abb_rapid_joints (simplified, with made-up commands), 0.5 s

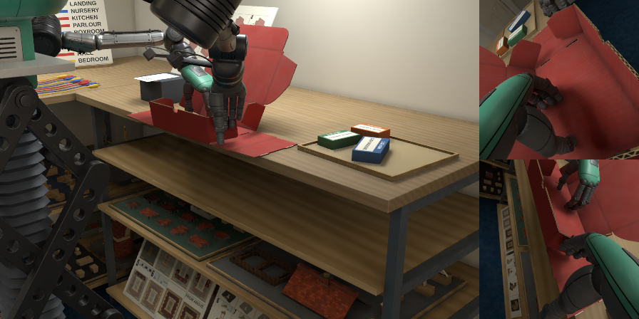R joints 22 68 -53 119 60 -39 -6, 360 -177 871, -1 0 -100, 63 78 0, 96, tips 15 -12 123, 21 106 124, 4 105 126, -12 106 122, -28 103 103. L joints 33 18 -37 73 64 -70 -63, 481 51 837, 1 -1 -100, -10 99 -1, 57, tips 15 -11 124, 21 -82 126, 4 -83 125, -12 -83 122, -27 -85 110. Torso joints 360. Base. Camera -379 -1084 1205, 62 71 -32, 75 -66 -1
T_ROB_R: MoveAbsJ [21.5,67.6,-52.7,118.8,60.4,-39.0,-6.4], v10, fine, tool0;
T_ROB_R: g_MoveTo 96.0;
T_ROB_R: Set_thumb [14.9,-12.0,123.1];
T_ROB_R: Set_index [21.2,105.6,123.7];
T_ROB_R: Set_middle [4.0,105.0,125.7];
T_ROB_R: Set_ring [-12.3,106.3,121.9];
T_ROB_R: Set_little [-28.0,103.1,103.0];
T_ROB_L: MoveAbsJ [33.2,18.0,-37.4,72.6,64.3,-70.3,-62.6], v10, fine, tool0;
T_ROB_L: g_MoveTo 57.2;
T_ROB_L: Set_thumb [15.2,-10.5,124.2];
T_ROB_L: Set_index [21.1,-82.3,125.6];
T_ROB_L: Set_middle [4.0,-83.2,125.4];
T_ROB_L: Set_ring [-12.1,-83.2,121.7];
T_ROB_L: Set_little [-27.0,-85.3,109.7];
Set_torso [360.2];
Set_base [0.0,0.0,0.0];

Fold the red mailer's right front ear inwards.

T_ROB_R: MoveAbsJ [17.2,54.6,-50.1,122.7,32.0,-52.0,27.3], v150, fine, tool0;
T_ROB_R: Set_thumb [14.9,-12.1,123.2];
T_ROB_R: Set_index [21.3,105.9,123.6];
T_ROB_R: Set_middle [3.8,106.8,125.3];
T_ROB_R: Set_ring [-12.3,106.5,121.9];
T_ROB_R: Set_little [-28.1,104.5,102.5];
T_ROB_L: MoveAbsJ [32.9,17.6,-37.6,70.6,64.4,-69.6,-63.9], v20, fine, tool0;
T_ROB_L: g_MoveTo 57.4;
T_ROB_L: Set_thumb [15.3,-11.6,125.2];
T_ROB_L: Set_index [21.1,-83.0,125.9];
T_ROB_L: Set_middle [3.1,-85.7,126.2];
T_ROB_L: Set_ring [-12.1,-83.1,121.7];
T_ROB_L: Set_little [-27.9,-85.3,109.4];
Set_base [0.1,0.1,0.0];
